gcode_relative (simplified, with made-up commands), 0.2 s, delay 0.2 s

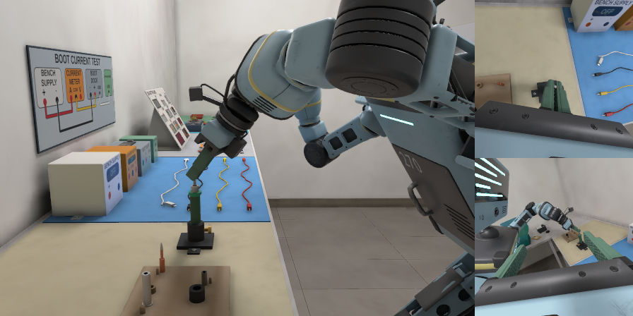R 364 -285 357, 27 96 -8, 95 -27 -12, 110. L 589 65 147, 57 -20 -80, -34 -94 0, 3. Camera 513 830 336, -1 -98 -21, -100 1 0

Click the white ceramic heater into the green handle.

T1 G91 G1 X-0.1 Y-0.1 Z0.0
T2 G91 G1 X0.4 Y-0.4 Z-1.9 A0.0 B0.0 C0.0 S0.0
